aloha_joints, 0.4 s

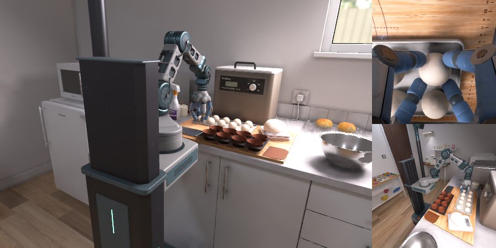R joints -45 50 29 99 0 52 -46, 582 81 899, 0 0 -100, 75 66 0, 39, tips 0 -27 158, 29 0 158, 0 30 158, -28 0 158. Torso joints 582. Base. Camera -632 -446 1281, 85 43 -31, 46 -89 2
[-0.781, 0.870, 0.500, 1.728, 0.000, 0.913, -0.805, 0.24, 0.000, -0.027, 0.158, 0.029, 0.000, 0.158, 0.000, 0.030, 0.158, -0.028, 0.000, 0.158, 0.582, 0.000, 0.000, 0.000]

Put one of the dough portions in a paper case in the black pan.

[-0.779, 0.868, 0.491, 1.726, 0.000, 0.926, -0.805, 0.13, 0.000, -0.020, 0.156, 0.026, 0.000, 0.156, 0.000, 0.022, 0.155, -0.021, 0.000, 0.155, 0.582, 0.000, 0.000, 0.000]
